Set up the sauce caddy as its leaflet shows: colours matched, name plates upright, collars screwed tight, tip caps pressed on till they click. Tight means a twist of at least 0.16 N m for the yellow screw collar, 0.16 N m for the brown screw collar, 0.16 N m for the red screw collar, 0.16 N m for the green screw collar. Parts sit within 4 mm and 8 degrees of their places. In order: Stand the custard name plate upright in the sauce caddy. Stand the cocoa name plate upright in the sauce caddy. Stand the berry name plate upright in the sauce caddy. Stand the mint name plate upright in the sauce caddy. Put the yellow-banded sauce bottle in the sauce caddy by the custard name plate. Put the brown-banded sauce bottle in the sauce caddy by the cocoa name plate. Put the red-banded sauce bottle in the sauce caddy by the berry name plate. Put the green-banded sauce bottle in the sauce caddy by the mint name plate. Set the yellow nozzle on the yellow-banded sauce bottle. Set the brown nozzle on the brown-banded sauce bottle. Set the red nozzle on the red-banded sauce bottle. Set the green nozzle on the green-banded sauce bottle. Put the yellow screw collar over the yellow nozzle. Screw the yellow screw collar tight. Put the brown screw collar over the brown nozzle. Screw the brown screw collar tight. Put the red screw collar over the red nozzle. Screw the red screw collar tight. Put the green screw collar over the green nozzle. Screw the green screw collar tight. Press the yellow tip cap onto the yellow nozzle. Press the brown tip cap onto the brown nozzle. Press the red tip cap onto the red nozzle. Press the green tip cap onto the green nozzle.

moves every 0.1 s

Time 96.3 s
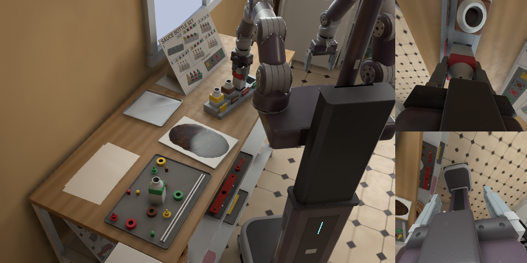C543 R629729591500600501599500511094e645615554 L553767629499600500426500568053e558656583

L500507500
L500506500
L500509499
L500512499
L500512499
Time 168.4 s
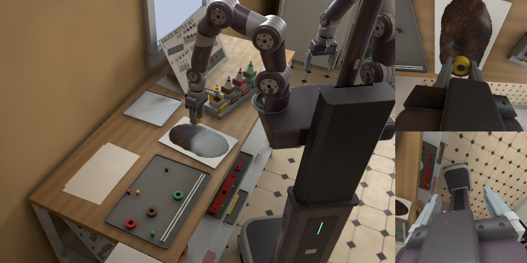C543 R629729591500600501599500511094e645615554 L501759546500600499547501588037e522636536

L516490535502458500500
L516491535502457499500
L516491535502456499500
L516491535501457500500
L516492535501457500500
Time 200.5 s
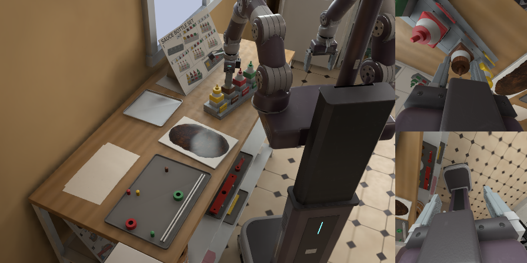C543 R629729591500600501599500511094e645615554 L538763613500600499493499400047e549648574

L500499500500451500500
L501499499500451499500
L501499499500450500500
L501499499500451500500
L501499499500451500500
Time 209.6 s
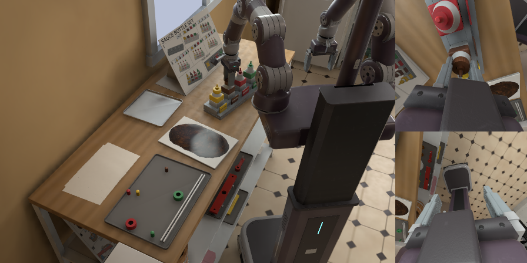C543 R629729591500600501599500511094e645615554 L538764613501600498526498403037e548649575

L500500499501550500500
L500499499501549501500
L500499499501550501500
L500500499500550500500
L500500499500547500500
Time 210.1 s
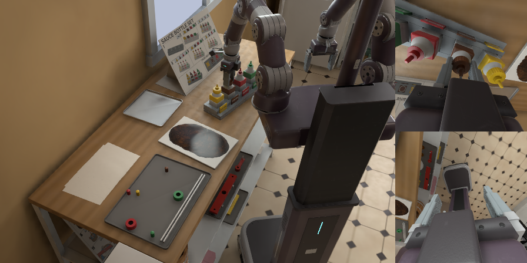C543 R629729591500600501599500511094e645615554 L538764613499600499438499422036e549649574

L500499499500530500500
hold
L500499499500503500500
hold
L501499498500502500515
hold
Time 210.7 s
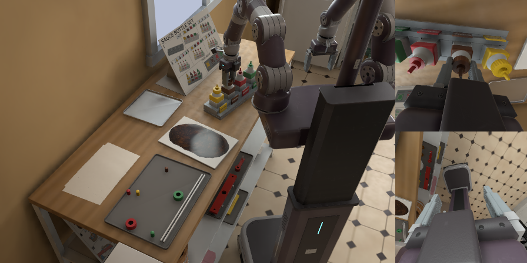C543 R629729591500600501599500511094e645614554 L538764613500600499426499433041e549649574

hold
hold
L500498500
L500490499500499500500
L500479497500497500500
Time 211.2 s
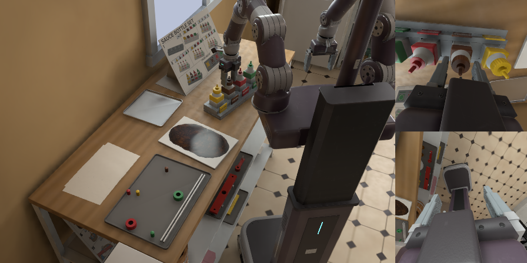C543 R629729591500600501599500511094e645614554 L538762613500600499425499434052e549648574

L495467488500487500500
L489461476499475500500
L481468462499465500500
L475478451499459501500
L472488446498456501500
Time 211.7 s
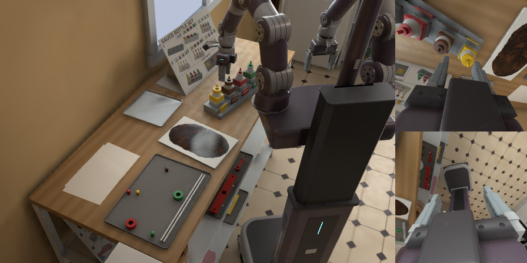C543 R629729591500600501599500511094e645614554 L530746598499600499467499406052e546633559

L471496445498455500500
L472501445499456500500
L472503445499456501500
L472506444499455501500
L472508444499455501500
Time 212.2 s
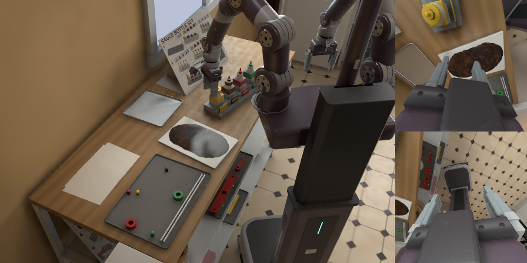C543 R629729591500600501599500511094e645615554 L513746569501600499549498413052e537628544

L472509444499455501500
L472509444499455501500
L472511445499455501500
L472512444499455501500
L473512445498456501500
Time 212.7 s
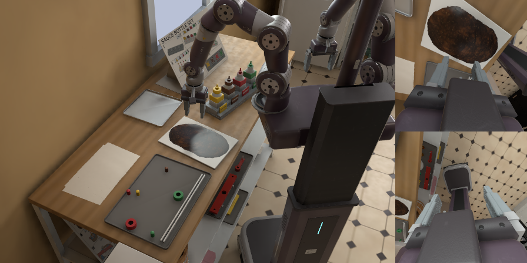C543 R629729591500600501599500511094e645615554 L497752539502600500598498480052e524631529

L472512445498456502500
L472513444499455502500
L472514444499455502500
L472514445499455502500
L472514445499455502500
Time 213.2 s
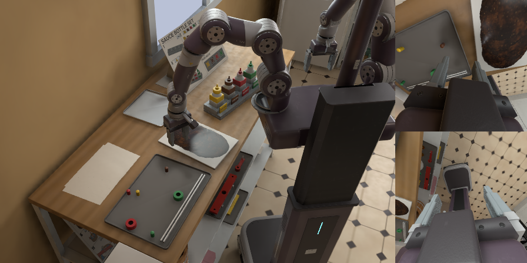C543 R629729591500600501599500511094e645615554 L481760510500600501579499561052e512640511

L473514446499456501500
L472514445499455501500
L472514445499455502500
L472515446499456503500
L472515445498455502500
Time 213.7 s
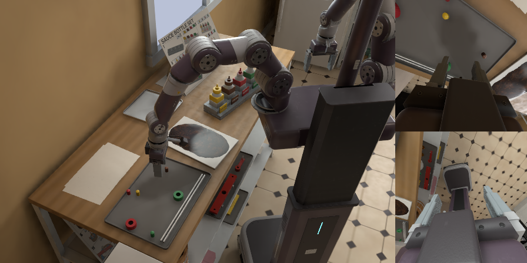C543 R629729591500600501599500511094e645615554 L465768481499600500506500600052e503653493

L472514445496455501500
L472515446496456502500
L472515446498455503500
L472515447499456504500
L474516450499459504500
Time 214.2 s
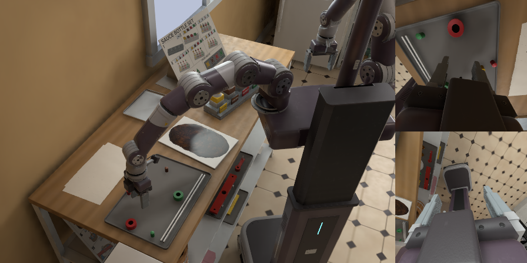C543 R629728591500600501599500511094e645615554 L448777451499600496429502570052e497676479

L482515463499470503500
L490512478499482503500
L495506491498491503500
L499502498
hold
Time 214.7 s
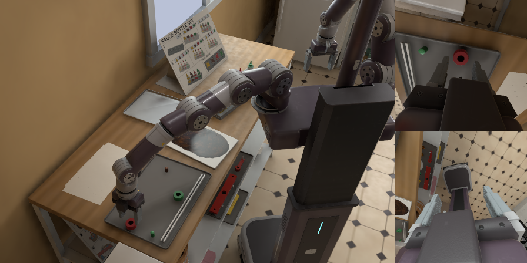C543 R629728591500600501599500511094e645615554 L442782440497600494410500544052e497692475

hold
L501507500501500500500
Re499500501 L501515500502500499500e499522498
Re499500502 L501517500e499523499
Re499500502 L501516500e501520500
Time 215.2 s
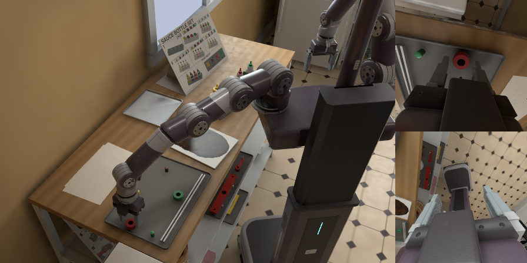C543 R629728591500600501599500511094e645614554 L442788440498600496410500545052e497699474

L501510501
L502504501500500500460
L501500501500500500460
Re501503496 L501498501500500501460e501503501
Re501503497 L502499501500500500490e499497500
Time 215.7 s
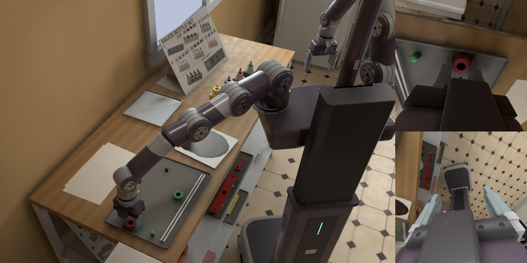C543 R629729591500600501599500511094e645615554 L442791440498600496410500545037e497703474

L502497500500500500490e499493500
Re500500500 L502490503500500500490
L504480507
L513476521500499500500
L520473535500498500500
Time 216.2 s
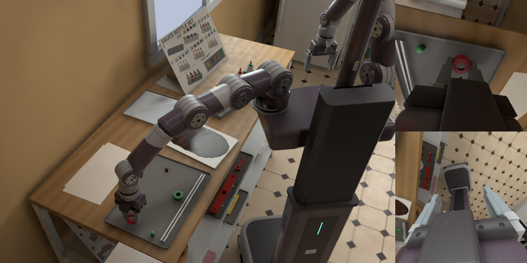C543 R629728591500600501599500511094e646615554 L444785444497600495410499544037e495685475

L526474545500498499500
L529477550501498499500
L529481552503498500500
L530483552505498500500
Re500500501 L530485551505497500500e504466522
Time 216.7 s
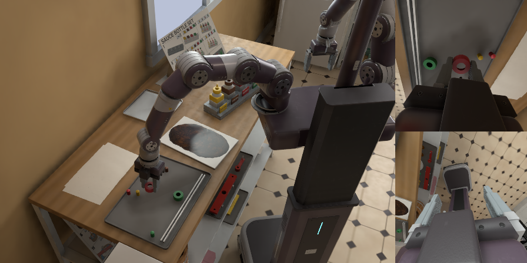C543 R629729591500600501599500511094e645615554 L460773470496600497408497540037e498657486

L530486552503497499500
L529487552502498499500
L530488552502498499500
L530488552502498498500
L530488553501498498500
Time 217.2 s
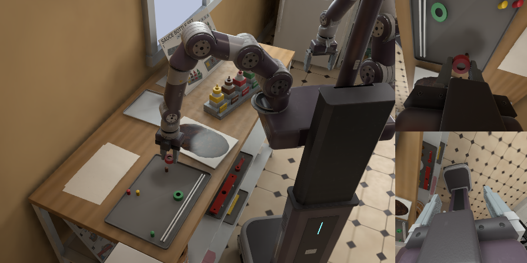C543 R629729591500600501599500511094e645615554 L476766498497600500407497536037e501642502

L529488552501498498500
L529489552502497498500
L530490553501497498500
L529490552501498498500
L529490552501498498500
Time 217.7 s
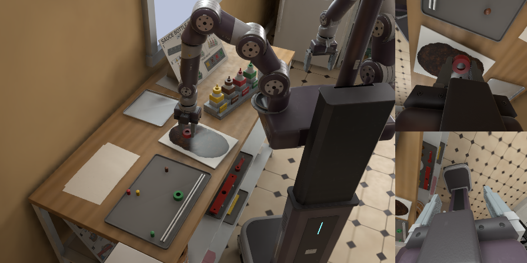C543 R629729591500600501599500511094e645615554 L493760526499600500405499531037e508634524

L529490553500498498500
L529490553500498498500
L529490553500498499500
L529490553499497499500
L529490552499497498500
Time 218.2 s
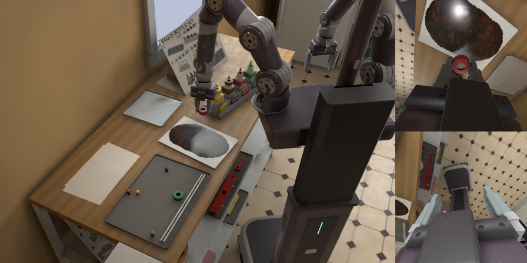C543 R629729591500600501599500511094e645615554 L509755555501600497404501526037e522629546

L531491553500498498500
L531492552500498499500
L530492552500498500500
L530492553500498500500
L531492552500497499500
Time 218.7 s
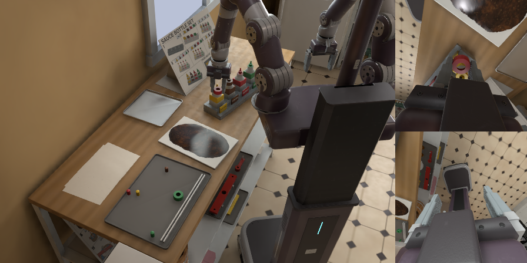C543 R629729591500600501599500511094e645615554 L525750583501600495403502522037e539629561

L531493552500497499500
L531494553500498501500
L531495553500498502500
L530496553500498501500
L530498552501498500500
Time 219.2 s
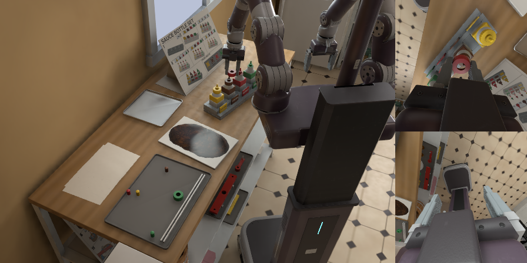C543 R629729591500600501599500511094e645615554 L542748611498600493402500518037e552635574

L528503549504498500500
L524508544507498500500
L516514529506498500500
L508517513
L502513504
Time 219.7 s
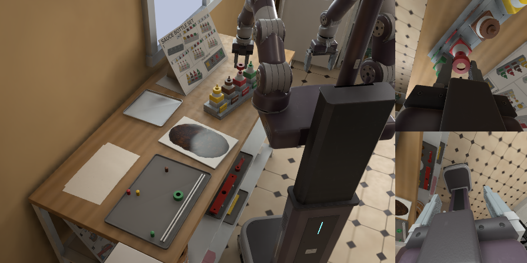C543 R629729591500600501599500511094e645615554 L553754630498600499401498514037e558645582

hold
hold
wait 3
L501499499
hold
hold
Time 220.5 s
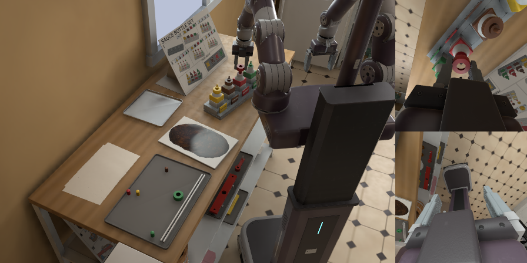C543 R629729591500600501599500511094e645615554 L553755630498600499401498514037e558646583

L500499498497500500500
L500499497494500500500
L500500498495500500500
hold
hold
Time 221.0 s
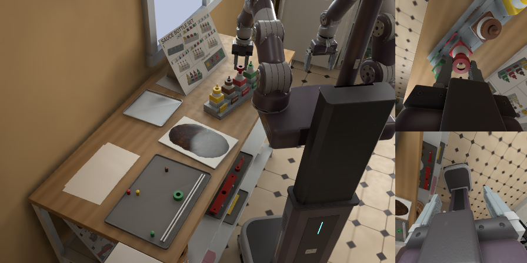C543 R629729591500600501599500511094e645615554 L553755630498600493401499514037e558648584

hold
hold
L501503499
L501507499
L501508499
L500507499
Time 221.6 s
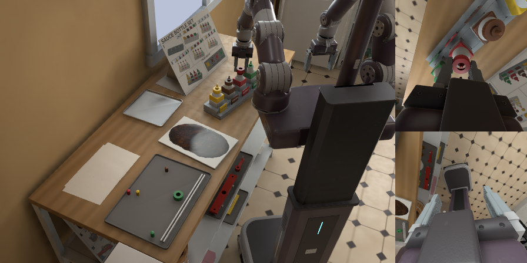C543 R629729591500600501599500511094e645615554 L553758630498600493401499514037e558650585

L500505499
L500504499
L500503499
L500503499
L500505499
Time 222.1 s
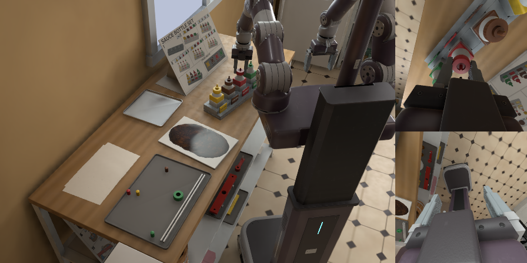C543 R629729591500600501599500511094e645615554 L553761630498600493401499514037e558652586

L501505499500504500500
L501503499501523499500
L501501498501543499500
L502501498500552500500
L502501499500554500500
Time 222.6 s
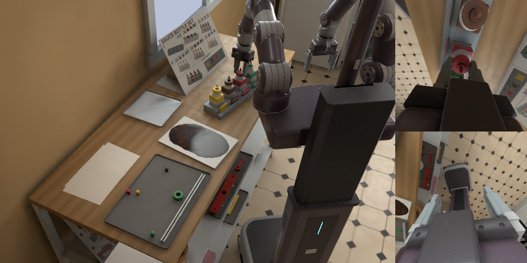C543 R629729591500600501599500511094e645615554 L553762629495600495430500571037e559652586

L501501499500554500500
L501501498500554500500
L501501498500554500500
L501501498500554499500
L500501498500554499500
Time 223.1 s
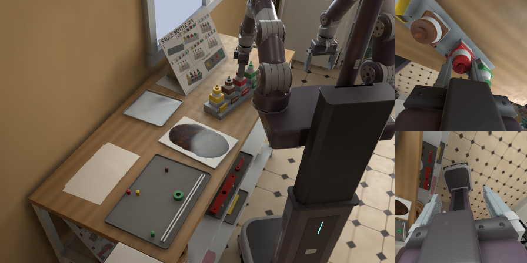C543 R629729591500600501599500511094e645615554 L553762629495600501525501597037e560650585

L500501498501554499500
L500501498501554500500
L500501499500554500500
L500501499500554500500
L500501499501554499500
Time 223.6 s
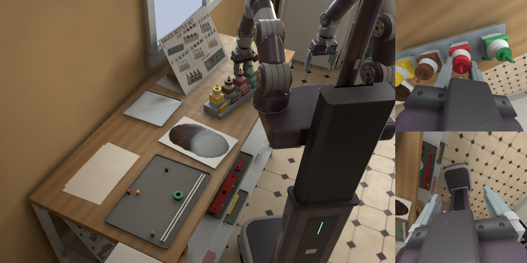C543 R629729591500600501599500511094e645615554 L553763628499600504596499528037e558649584

L500501499500554499500
L500501499500554500500
L500501499501554499500
L500501499500553499500
L500501499500554500500
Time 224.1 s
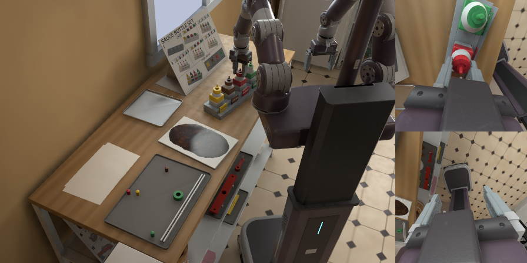C543 R629729591500600501599500511094e645615554 L552763629505600502573498432037e555650584

L500501499500554499500
L500501499500553499500
L500501500500554500500
L500501500500554500500
L501501500500554500500
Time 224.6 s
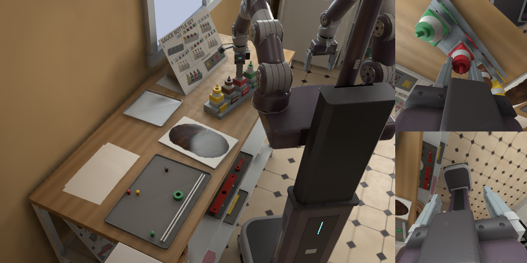C543 R629729591500600501599500511094e645615554 L552763629506600497479498402037e555653585

L501501500500554500500
L501501500500554499500
Re500500500 L501501500500554499500e502501505
L501501499501550500500
L501501499501531500500
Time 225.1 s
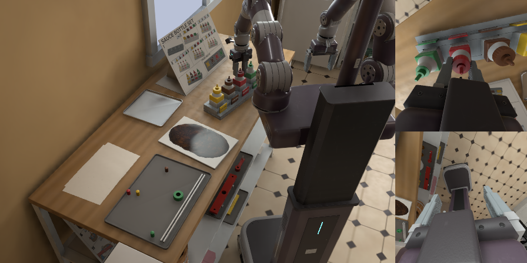C543 R629729591500600501599500511094e645615554 L552763630502600493408499461037e556653587

L501500499500511500500
hold
hold
L500500499500500500510
hold
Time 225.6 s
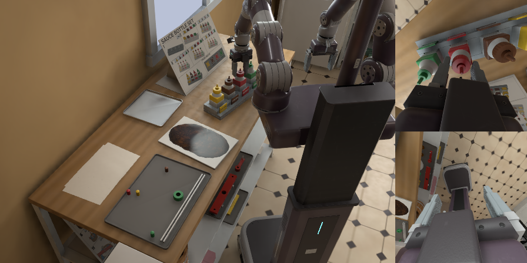C543 R629729591500600501599500511094e645615554 L552763630501600493406499465047e557654587

hold
hold
L501498498502488501500
L501497497505468503500
L501497497505455503500
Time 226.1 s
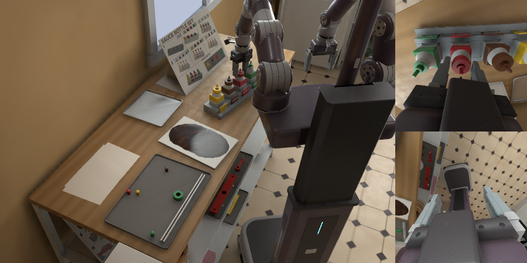C543 R629729591500600501599500511094e645615554 L553763629500600498423499437047e557652586

L501498498502452502500
L501499499500451501500
L500500499500451500500
L500500499500451500500
L500499499499451500500
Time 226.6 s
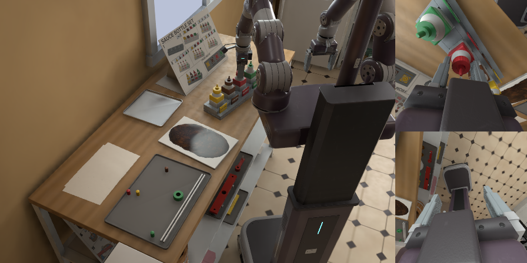C543 R629729591500600501599500511094e645615554 L553763629500600498506498400047e557651586

L501499498499451500500
L501499499500451500500
L501499499500452501500
L500499499500451501500
L500499499500451500500
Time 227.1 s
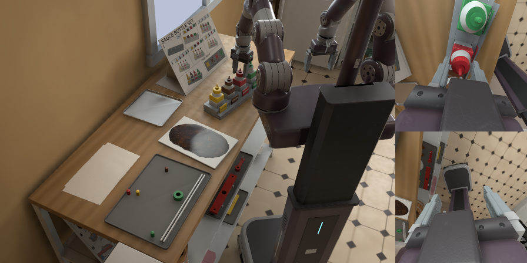C543 R629729591500600501599500511094e645615554 L553763629500600498584499446047e557651586

L501499499500451500500
L501499499500451500500
L501499499500451500500
L500499499500451500500
L500499499500451500500
